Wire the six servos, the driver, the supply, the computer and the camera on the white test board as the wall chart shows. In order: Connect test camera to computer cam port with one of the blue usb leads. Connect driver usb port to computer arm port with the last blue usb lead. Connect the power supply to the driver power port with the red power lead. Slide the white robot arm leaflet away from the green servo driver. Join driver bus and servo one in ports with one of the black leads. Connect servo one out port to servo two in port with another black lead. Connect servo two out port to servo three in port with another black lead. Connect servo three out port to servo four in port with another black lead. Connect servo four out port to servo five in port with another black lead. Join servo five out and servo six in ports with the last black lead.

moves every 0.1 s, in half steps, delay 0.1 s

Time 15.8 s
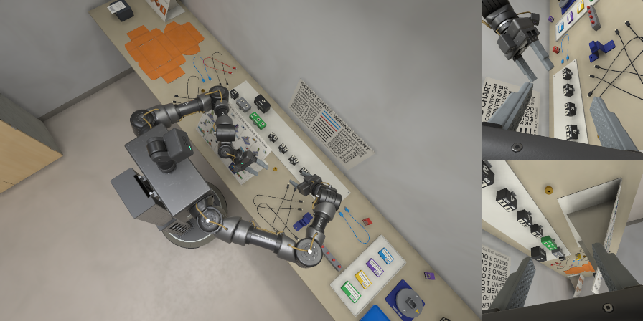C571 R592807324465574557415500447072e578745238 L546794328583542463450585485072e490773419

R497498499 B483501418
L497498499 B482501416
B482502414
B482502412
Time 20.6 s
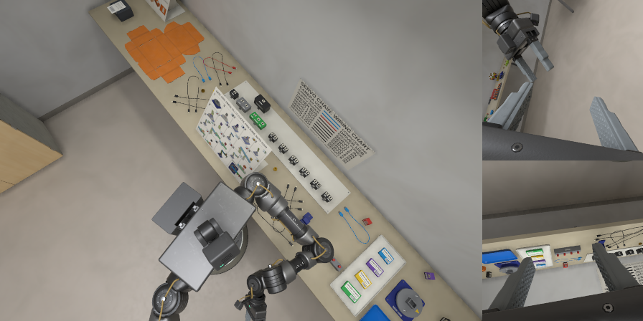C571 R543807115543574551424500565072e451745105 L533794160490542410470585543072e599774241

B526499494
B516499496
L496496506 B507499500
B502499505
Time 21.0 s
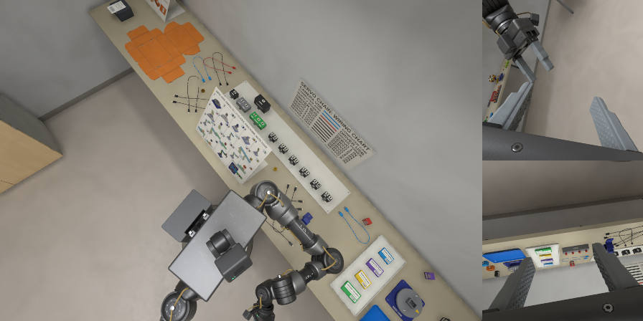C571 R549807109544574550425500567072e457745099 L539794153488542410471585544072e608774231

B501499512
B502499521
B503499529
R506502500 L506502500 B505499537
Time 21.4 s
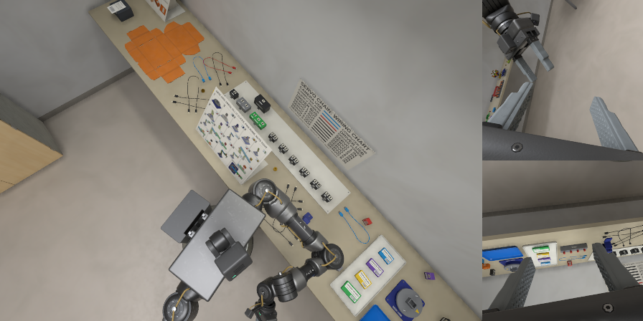C571 R555807111543574552423500563072e463745097 L543794156492542410469585542072e610773234

B507499545
R503498503 B507500553
B508500560
L501498504 B509500566
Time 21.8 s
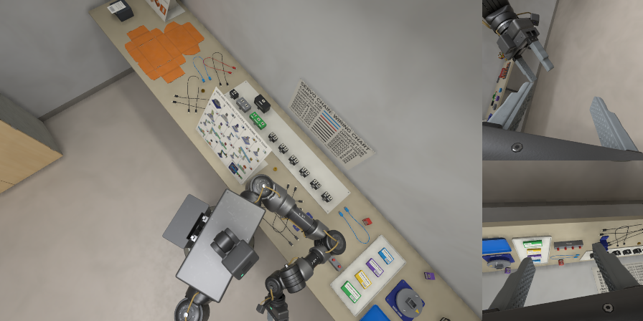C571 R576807120535574557415500553072e484745094 L558794162504542409464585538072e613774248

B510500571
B511500577
R501500502 L501500502 B512500581
B512500585
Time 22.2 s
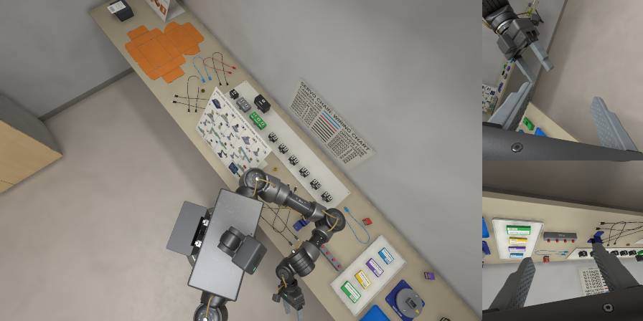C571 R604807138523574563406500535072e519745094 L579794176522542412457585530072e616773270

B512500588
B512500590
R499498503 B513500591
B513500593
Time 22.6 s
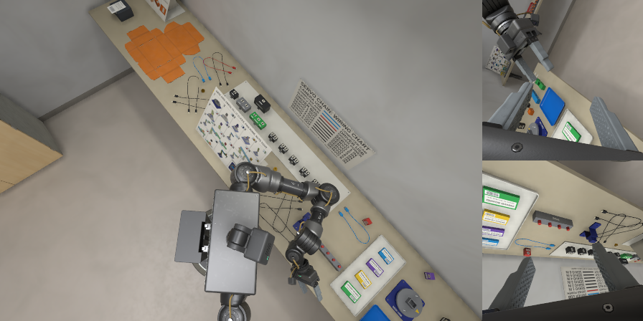C571 R633807167507574567401500511072e560745104 L599794198543542420451585519072e612773298

L501500502 B513500593
R501500502 B513500592
B513500589
B512500586
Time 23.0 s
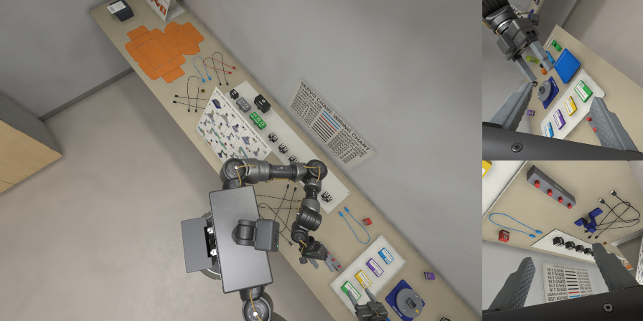C571 R655807203490574566401500486072e600745124 L615794225561542433448585506072e602774325

B512500583
B511500579
B510500573
B510500567
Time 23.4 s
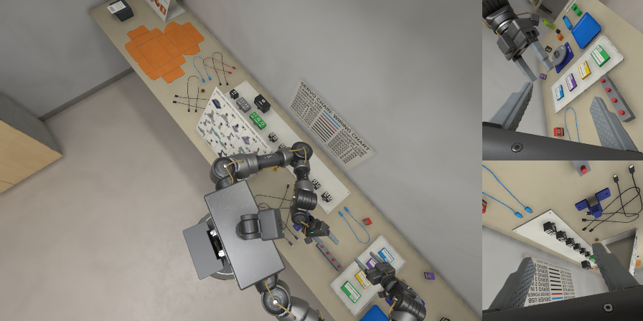C571 R666807239476574563406500465072e631745150 L622794251574542448448585495072e587774346

B509500560
R499498496 B508500554
L499500498 B507500546
L499498496 B506500537
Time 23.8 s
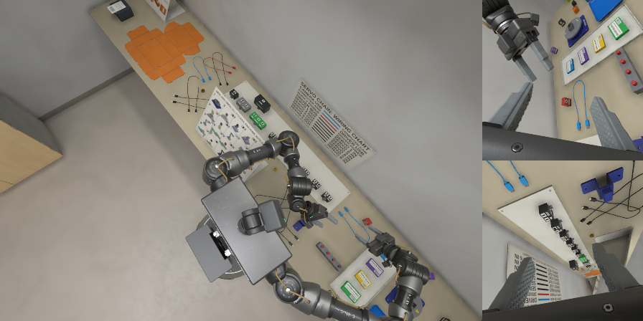C571 R669807266466574558413500450072e649745174 L624794271582542461449585486072e573774360

R499500498 B504500529
B503500520
R499500496 B502499510
L499500496
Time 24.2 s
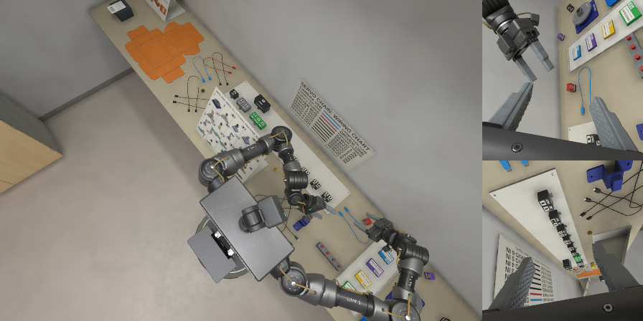C571 R669807279462574555417500444072e657745187 L623794280584542467451585482072e565773366

R501500496
hold
R500498500
hold
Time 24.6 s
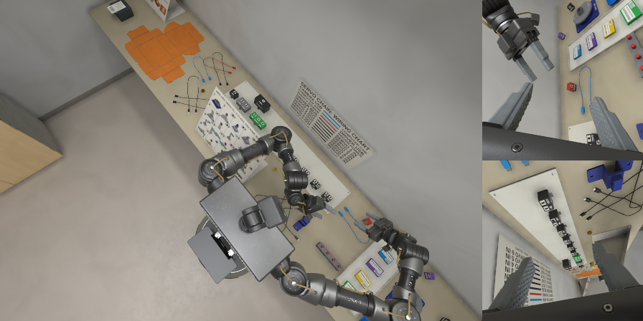C571 R669807278462574555418500443072e658745188 L623794280585542467451585482072e565773366

hold
hold
R503520503 B500500500
R509544507
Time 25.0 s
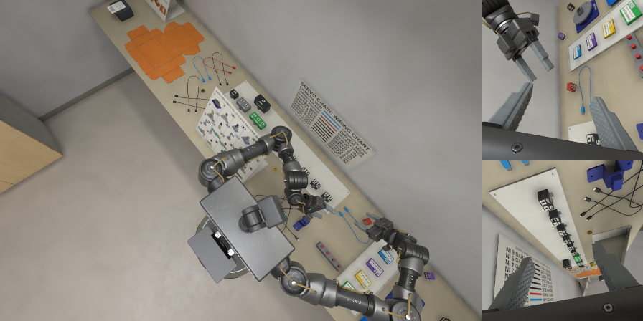C571 R669807278462574555417500444072e658745188 L623794280585542467451585482072e565773366

R515572512
R518588515
R519598517
R521596516
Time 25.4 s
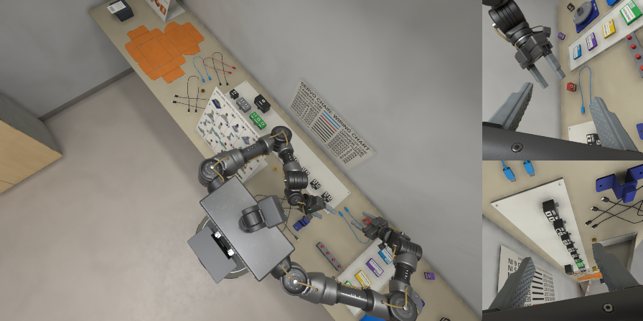C571 R672822281462574555418500443072e659750192 L623794280585542467451585482072e565773366

R519596517
R519596517
R519596517
R521596516
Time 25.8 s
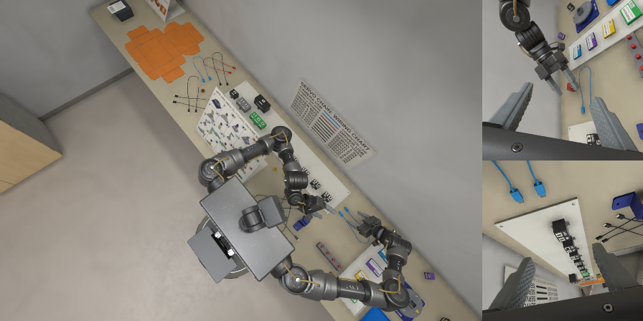C571 R676841284462574555418500443072e661760201 L623794280585542467451585482072e565773366

R517584513
R513570512
R510548509
R506532506
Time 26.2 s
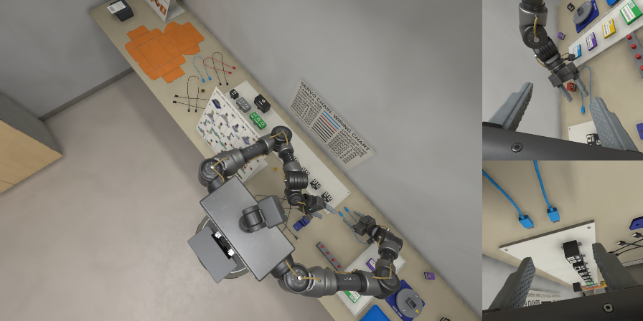C571 R679858287462574555418499443072e662771211 L623794280585542467451585482072e565773366

R503516503
R500506500
hold
hold
